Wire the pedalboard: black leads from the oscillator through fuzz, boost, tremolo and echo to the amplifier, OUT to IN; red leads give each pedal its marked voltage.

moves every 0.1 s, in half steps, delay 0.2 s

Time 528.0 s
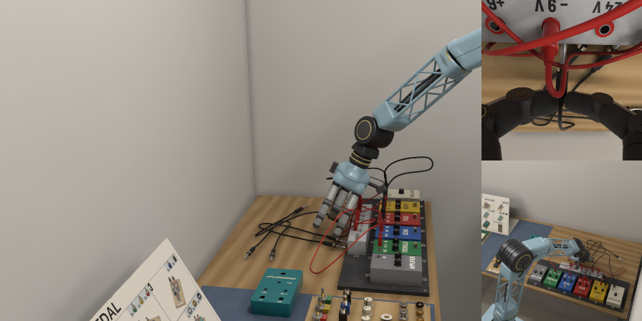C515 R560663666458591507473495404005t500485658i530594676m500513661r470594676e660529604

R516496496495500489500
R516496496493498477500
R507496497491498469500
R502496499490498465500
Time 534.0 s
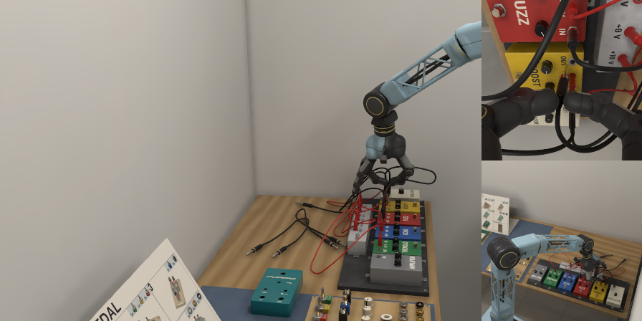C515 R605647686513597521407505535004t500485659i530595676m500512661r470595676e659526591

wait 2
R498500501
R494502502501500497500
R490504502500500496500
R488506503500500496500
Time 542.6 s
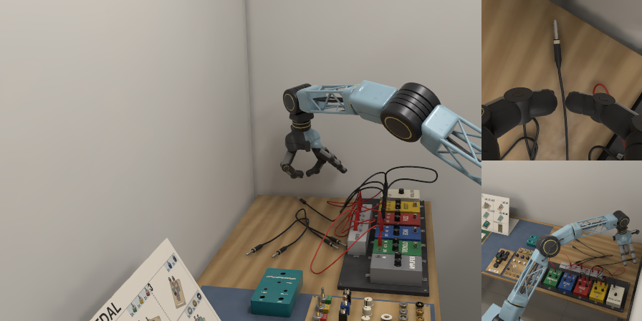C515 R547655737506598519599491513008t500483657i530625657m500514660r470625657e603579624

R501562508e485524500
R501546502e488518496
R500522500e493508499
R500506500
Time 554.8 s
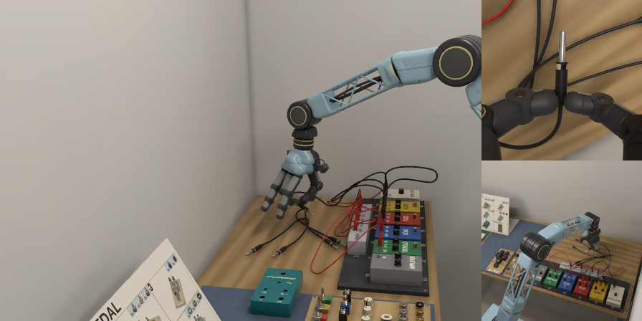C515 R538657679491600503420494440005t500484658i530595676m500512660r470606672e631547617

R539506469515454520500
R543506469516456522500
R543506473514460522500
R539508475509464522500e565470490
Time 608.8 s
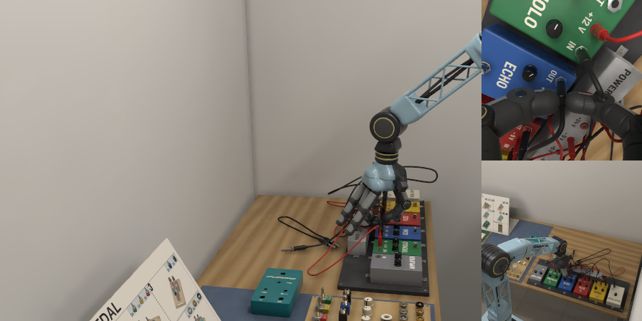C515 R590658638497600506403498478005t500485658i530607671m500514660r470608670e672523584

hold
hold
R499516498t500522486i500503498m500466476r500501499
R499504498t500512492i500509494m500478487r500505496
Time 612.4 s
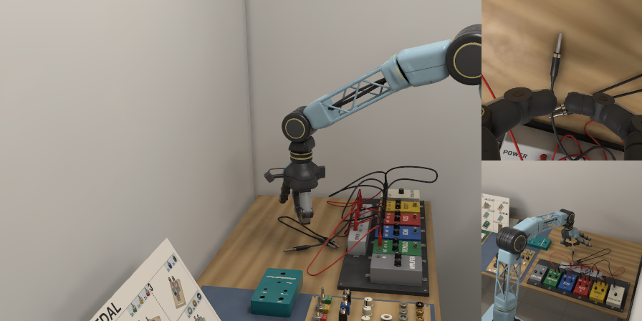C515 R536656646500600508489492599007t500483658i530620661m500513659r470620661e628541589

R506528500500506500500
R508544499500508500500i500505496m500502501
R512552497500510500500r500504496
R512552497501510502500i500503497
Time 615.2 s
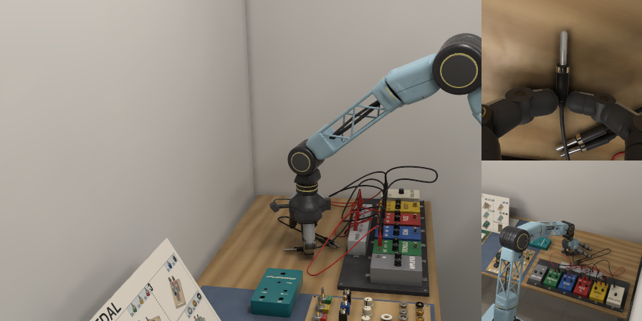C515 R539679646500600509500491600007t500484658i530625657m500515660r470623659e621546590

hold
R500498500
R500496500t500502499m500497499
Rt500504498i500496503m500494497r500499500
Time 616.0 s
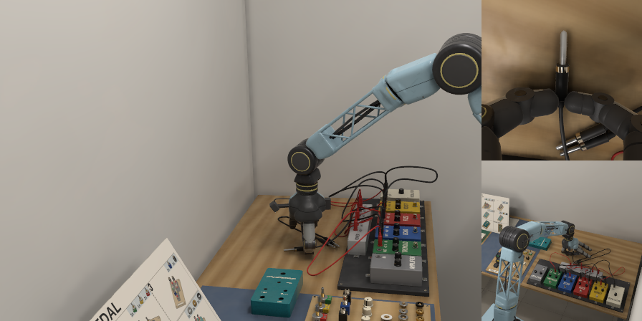C515 R539678646500600509500491600005t500485658i530622659m500513660r470619662e621546590

Ri500492506r500498501
Ri500492505r500501499
R501498502i500492505r500503498
R501492502i500492505
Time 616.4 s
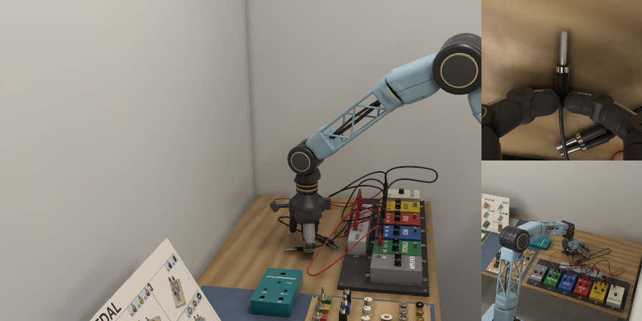C515 R539678646500600509500491600004t500485658i530613666m500513660r470605672e621546590

R500484500i500492505
R499474498i500492504
R500468500
R500476500i500496502
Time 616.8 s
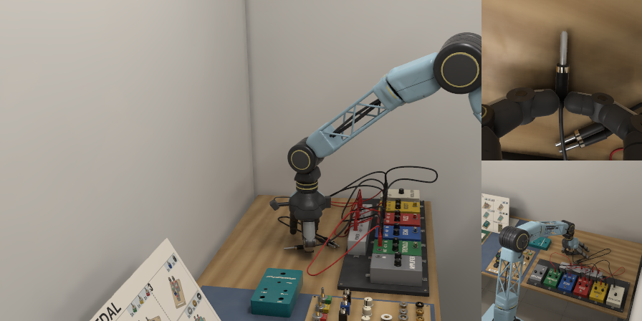C515 R539677646500600509500491600004t500485658i530603672m500513660r470604673e622545589

Ri500496502
hold
hold
R500514500504500500500
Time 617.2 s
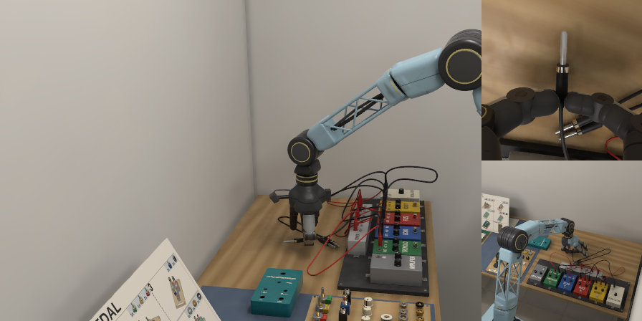C515 R539672646500600509500491600004t500485658i530597676m500513660r470604673e624544589

R499528498509500501500
R500528496
R501520497t500504498m500493497r500503498
R501510502t500501499m500498499r500501499
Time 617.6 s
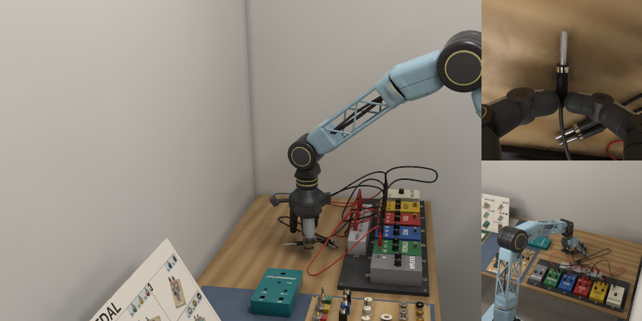C515 R539675646500599512500488599004t500485658i530595677m500513660r470604673e622544587

Rt500499500m500501500r500501500
hold
Rt500499500r500502499
Rt500499500m500500499
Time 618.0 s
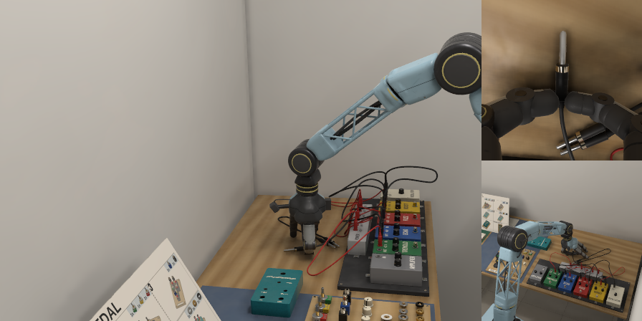C515 R539678646500599513500487599006t500485658i530595677m500513660r470603674e621545587

Ri500502499r500501500
Rr500501499
hold
hold
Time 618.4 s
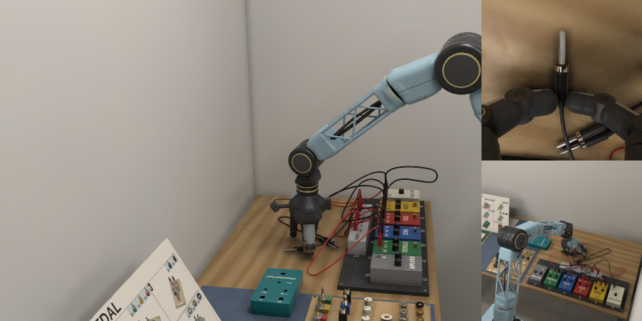C515 R539678645500599513500487599007t500484658i530595677m500514660r470605672e621545587

R500494500502500499500
R500488500
Rr500505497
hold
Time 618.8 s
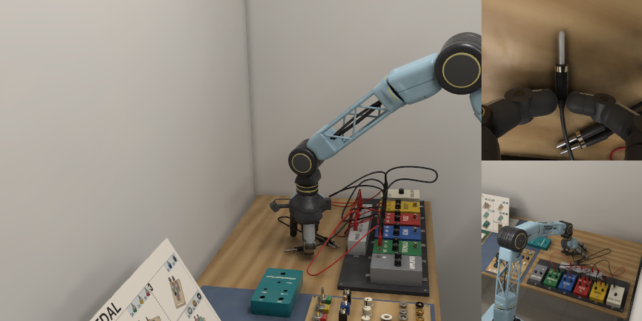C515 R539677646500599513500487599008t500483658i530596676m500514659r470601675e621545587

R500500500i500513493r500508495
Ri500519489m500500501r500514491
Ri500519488r500518486
R503502501i500516489r500514489
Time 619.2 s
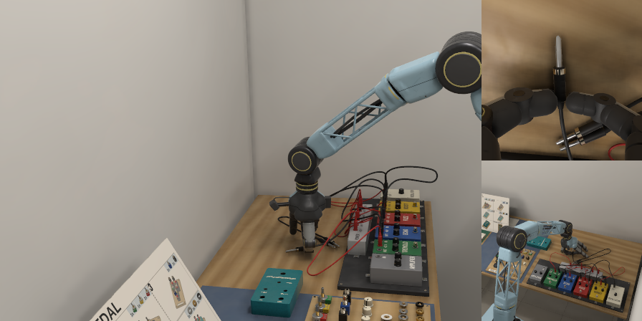C515 R539676645500599513500487599008t500483658i530598675m500514659r470604673e622545587

R506504500i500511491r500510492
R508506499i500508494r500506495
R506502498r500504497
hold
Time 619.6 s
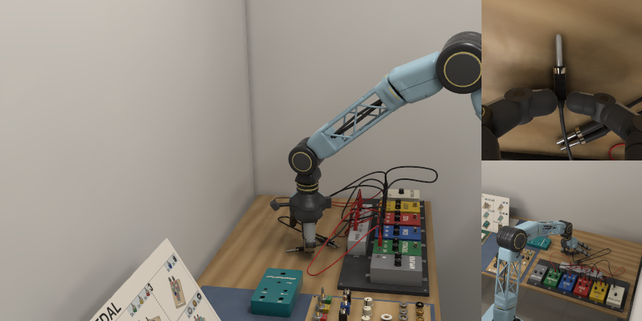C515 R540677645500599513500487599008t500483658i530620661m500514660r470621660e622544587

Ri500501499
Rt500503500m500497500
Rt500505500m500495500
Rm500495500
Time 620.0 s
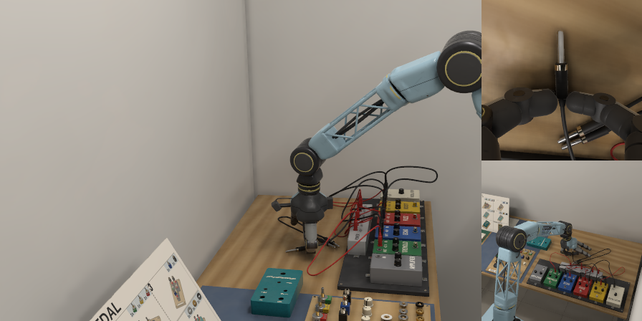C515 R540677645500599513500487599008t500483658i530624657m500514660r470625657e622544586

Rt500500499m500498498
Rt500502497i500496503m500494495r500498502
Rt500504496i500493506m500490493r500494505
Rt500506496i500493506r500492507
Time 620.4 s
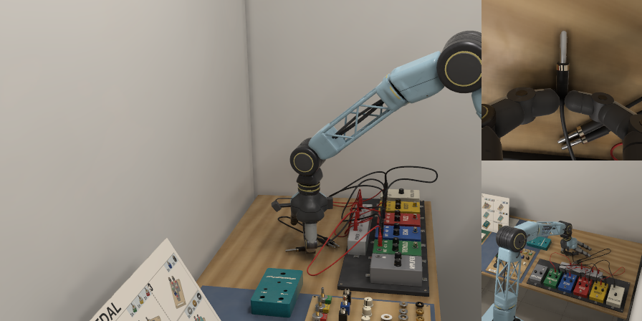C515 R540677645500599513500487599005t500485659i530625657m500513662r470625657e622544586

Ri500492506r500492506
Ri500492506r500492506
Ri500492506r500492506
R500498500i500492505r500492505
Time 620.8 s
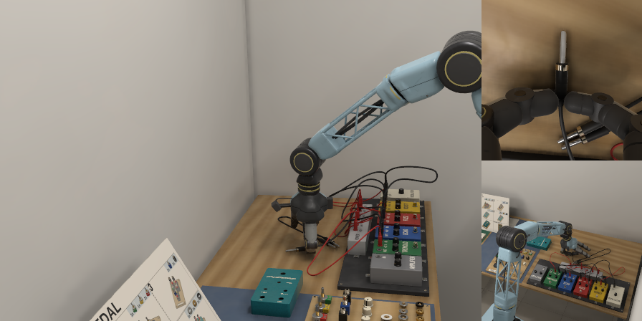C515 R540677645500599513500487599005t500484658i530617663m500513660r470618663e622544586

R500492500i500492505r500492505
R500482500i500492505r500494504
R500470500i500492505r500493504
R500470500i500492504
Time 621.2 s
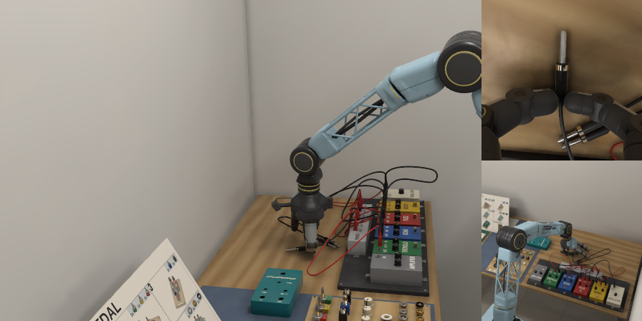C515 R540676645500599513500487599005t500484658i530607670m500513660r470607670e623544586

R500482500i500495502r500497502
R500494500i500497501r500497501
Ri500496501
hold
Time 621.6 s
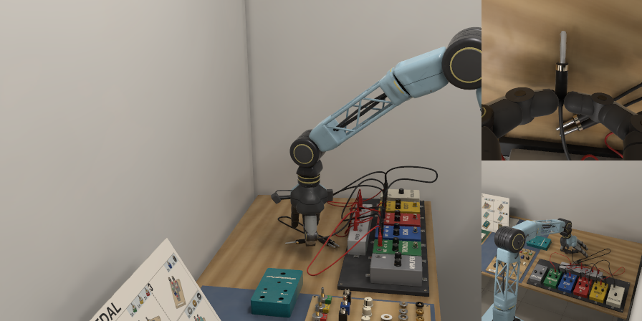C515 R540671645500599513500487599005t500484658i530598675m500513660r470601674e625542586

R499496498500494500500i500498501m500491495r500497501
R495488493500484500500r500496502
R492478490499472503500
R488470486497458503500
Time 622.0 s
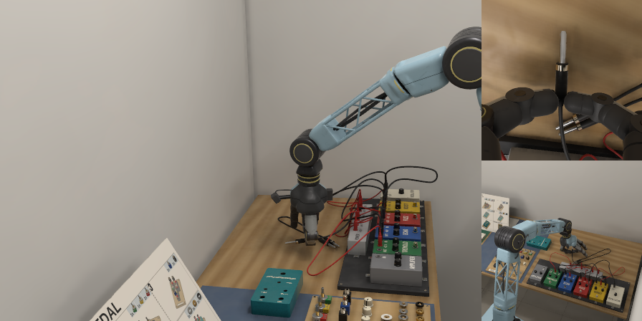C515 R540670645500599513497487599005t500484658i530595676m500513660r470598675e625542586

R486464482496450502500
R486462482496448502500
R488464481496448502500
R490466480496448502500
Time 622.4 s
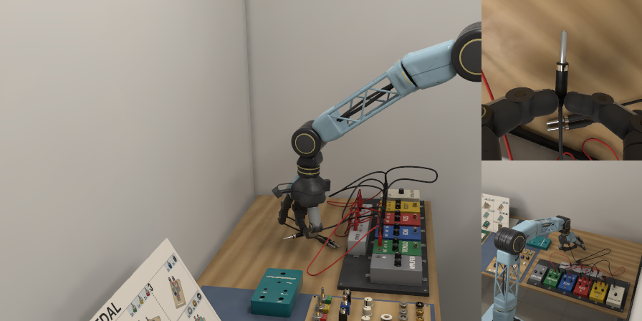C515 R537663641494599510465488593005t500484658i530595676m500513660r470595677e630539588

R491470478497446499500
R493476477497446499500
R494476476497448499500
R496478476499448498500
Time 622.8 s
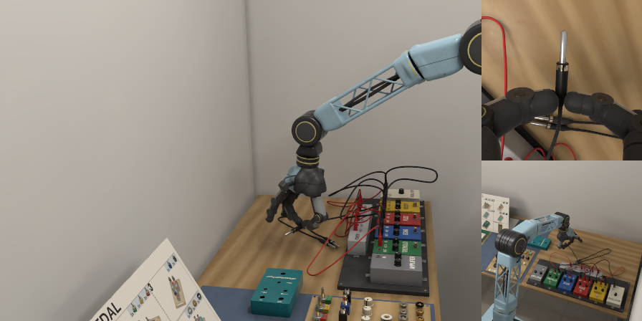C515 R535657637491599505431490572005t500484658i530595676m500513660r470595677e635537591

R497482473500448500500
R499486472502448499500
R501486471502448499500
R500486470502448499500
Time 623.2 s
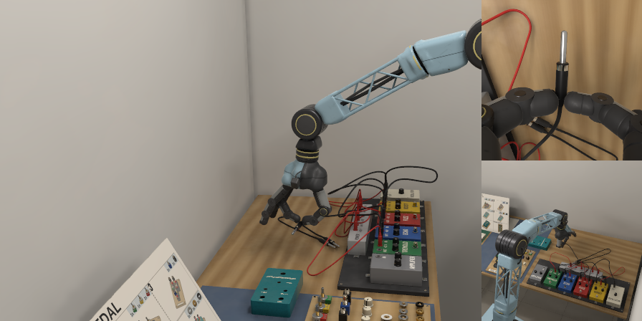C515 R534652631490599501408490539005t500484658i530595676m500512660r470595677e639535593

R503488471502448499500
R505488470502448499500
R505492470504450500500
R506494467505450502500
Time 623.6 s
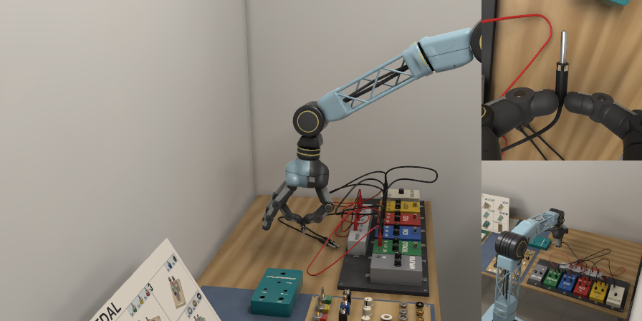C515 R535649624490600499400490500005t500484658i530595676m500512660r470595677e642534594

R508496466507448501500
R512498467510450502500
R513502464510452504500
R520506464513452505500
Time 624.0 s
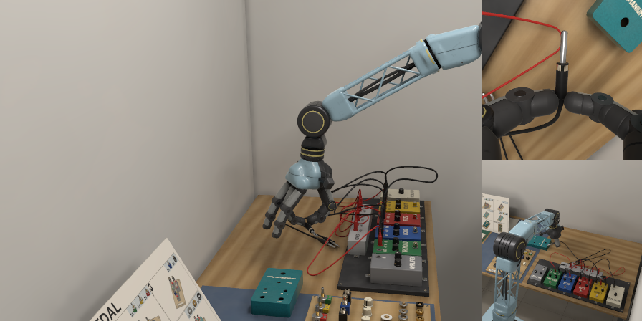C515 R536648617490599499408490461005t500484658i530595676m500512660r470595677e645532593

R524512464515452511500
R530518462517454515500
R532520463518458518500
R533522465519458520500
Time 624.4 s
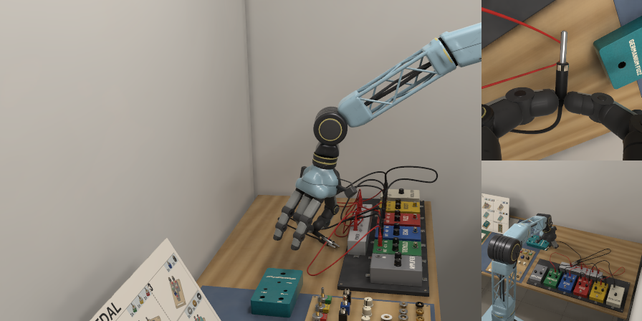C515 R541651609482598505429491430005t500484658i530595676m500512660r470595677e652529590

R535524464517458521500
R537526465514458522500
R539528469511462521500
R543532473506474515500
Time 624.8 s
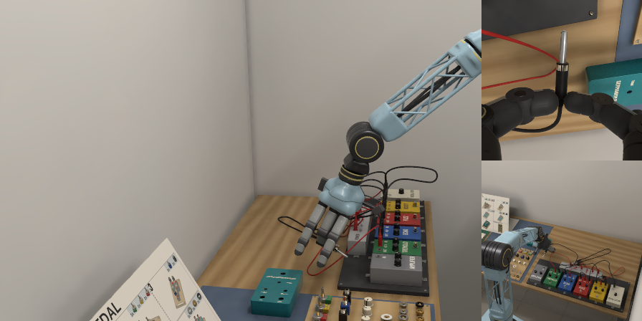C515 R548656601465593509457493410005t500484658i530595676m500512660r470595677e663524584

R540530481503486507500
R532516489t500507495m500491496
R524502494
R517494495
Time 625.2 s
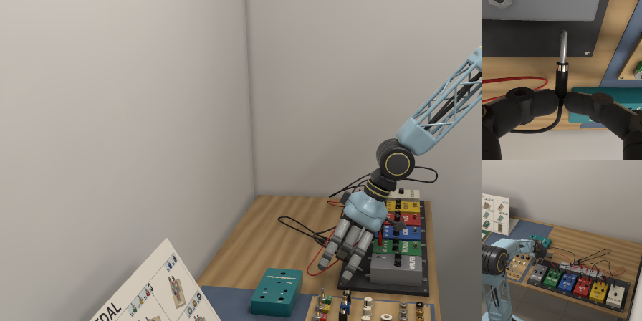C515 R556662596455589506474494404005t500484658i530595676m500512660r470595677e671522581

R516494496
R516492498
R516492498498500496500
R516494498496498484500
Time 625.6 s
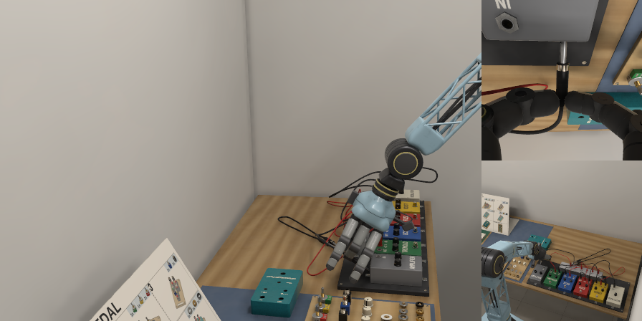C515 R560661595455589506474494404005t500485657i530595676m500513661r470595677e675522579

R514496498491498473500
R506496500490498465500
R500498500490498461500
R496500502489498459500t500505497m500490494
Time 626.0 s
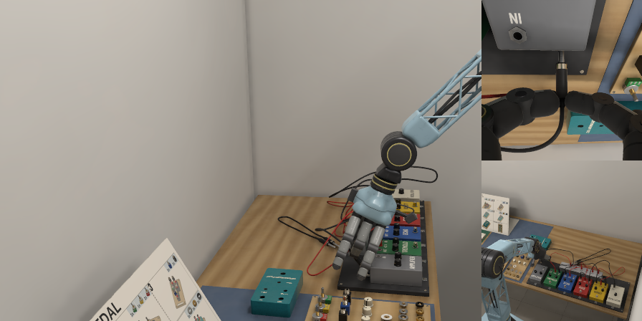C515 R564660595467594502474493404005t500485657i530595676m500513661r470595677e676521579

R498500501489498459500
R498498501489496459500
R498500501488496460500
R498502501488498460500
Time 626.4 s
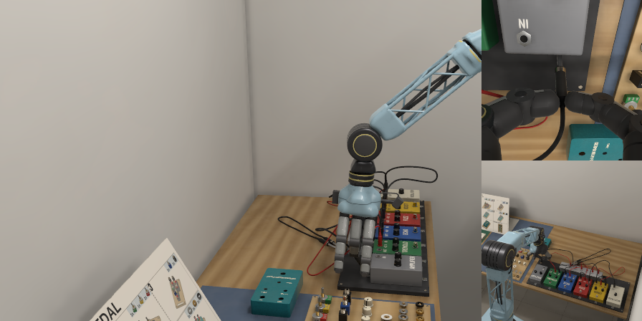C515 R564659595496600494474494404005t500485657i530595676m500513661r470595677e664525587

R500502500492498464500
R498500501496498480500
hold
hold
